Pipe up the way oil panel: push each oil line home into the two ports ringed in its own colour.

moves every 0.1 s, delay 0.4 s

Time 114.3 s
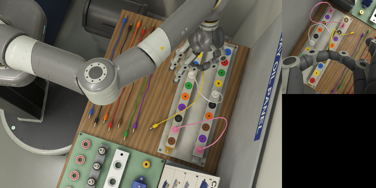C577 R552785338506582443402494480000t500488658i530594676m500506662r470595676e471725314

R526533502487489496500e510535512
R525536502487489496500e509537513
R523537504489489497500e506535511
R521536504490490497500
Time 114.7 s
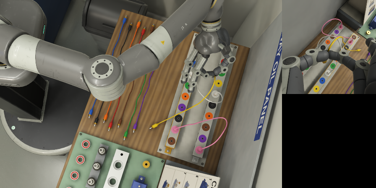C577 R563793335520569430407491465000t500488658i530594676m500506662r470595676e475733318

R517534503492491497500
R514533503494493498500e501523508
R510530501495495498500
R506529501497496498500
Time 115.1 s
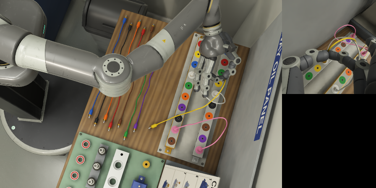C577 R573806336531557424412488455000t500488658i530594676m500506662r470595676e479748325

R503525501
R500524500
R500521500t500508495m500485490
R500518501t500505497i500499500m500489493r500499500
